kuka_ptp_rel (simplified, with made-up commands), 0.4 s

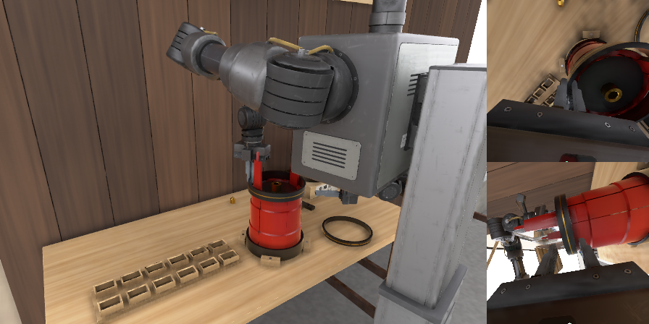R joints 15 51 -120 130 66 13 -83, 243 -135 223, 71 70 0, 0 0 -100, 42. L joints 102 -6 -119 104 -58 5 -53, 426 -8 230, 0 0 -100, -94 -33 0, 6. Torso joints 825. Base. Camera -227 657 631, 68 -65 -35, -69 -72 0

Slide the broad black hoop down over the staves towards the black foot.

R: PTP_REL {A1 2.13, A2 -3.54, A3 2.54, A4 -0.37, A5 -1.25, A6 -5.30, A7 0.18}
L: PTP_REL {A1 0.02, A2 -0.03, A3 0.03, A4 0.07, A5 -0.03, A6 -0.04, A7 0.09}
L: GRIP(0.5)
